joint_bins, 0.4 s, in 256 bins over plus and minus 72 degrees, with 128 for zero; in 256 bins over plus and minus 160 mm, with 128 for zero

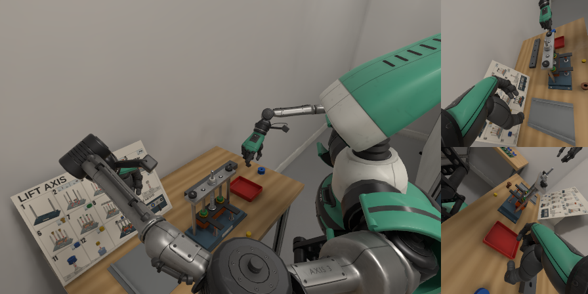R joints 103 106 -103 119 117 -61 -63, 358 -363 870, 0 -1 -100, 41 91 -1, 31, tips 16 15 108, 16 79 109, 6 44 74, -10 41 66, -22 39 60. L joints 118 40 -98 68 129 -74 -50, 602 159 1067, 2 -1 -100, -25 97 -1, 40, tips 15 -20 124, 24 -74 125, 7 -75 125, -10 -40 66, -21 -39 59. Torso joints 211. Base. Camera 272 554 1498, 22 -83 -51, -97 -26 1

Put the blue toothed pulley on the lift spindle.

126 138 115 114 131 139 115 84 128 128 128 128 128 128 128 128 128 128 128 128 128 128 128 128 128 128 128 128 128 128 105 128 128 128 128 128 128 128 128 128 128 128 128 128 128 128 129 128 128 128
